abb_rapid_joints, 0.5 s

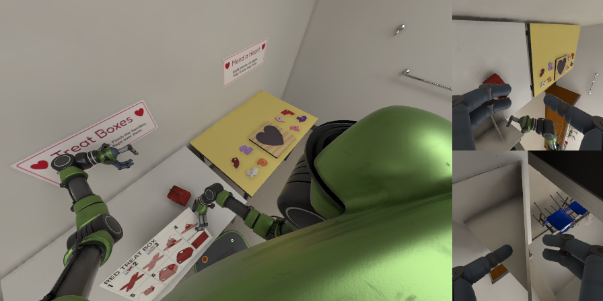R joints -23 -14 96 37 -61 -157, 279 43 931, -52 63 -58, -83 -24 50, 42, tips 0 -30 130, 12 29 131, -12 28 130. L joints 13 37 59 83 -102 94, 674 154 1158, 2 -67 -74, 2 -74 67, 45, tips 0 32 130, 12 -31 131, -12 -31 131. Torso joints 815. Base. Camera 96 -36 1810, 49 -29 -82, -51 -86 0
T_ROB_R: MoveAbsJ [-22.7,-14.4,95.7,37.4,-61.2,-157.2], vmax, fine, tool0;
T_ROB_R: g_MoveTo 42.0;
T_ROB_R: Set_thumb [0.0,-30.3,129.7];
T_ROB_R: Set_index [11.5,29.2,130.7];
T_ROB_R: Set_middle [-11.5,28.4,130.5];
T_ROB_L: MoveAbsJ [13.0,37.1,58.7,83.1,-101.9,94.1], vmax, fine, tool0;
T_ROB_L: g_MoveTo 45.4;
T_ROB_L: Set_thumb [0.0,31.6,130.0];
T_ROB_L: Set_index [11.5,-31.2,130.8];
T_ROB_L: Set_middle [-11.5,-30.5,131.3];
Set_torso [815.2];
Set_base [0.0,0.0,0.0];

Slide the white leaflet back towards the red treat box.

T_ROB_R: MoveAbsJ [-20.9,-14.3,96.9,37.5,-63.4,-157.8], vmax, fine, tool0;
T_ROB_R: g_MoveTo 45.5;
T_ROB_R: Set_thumb [0.0,-31.0,129.5];
T_ROB_R: Set_index [11.5,31.3,130.5];
T_ROB_R: Set_middle [-11.5,30.5,130.3];
T_ROB_L: g_MoveTo 45.5;
T_ROB_L: Set_thumb [0.0,31.7,129.9];
T_ROB_L: Set_index [11.5,-31.5,130.8];
T_ROB_L: Set_middle [-11.5,-30.4,131.3];
Set_base [-0.1,0.1,0.0];
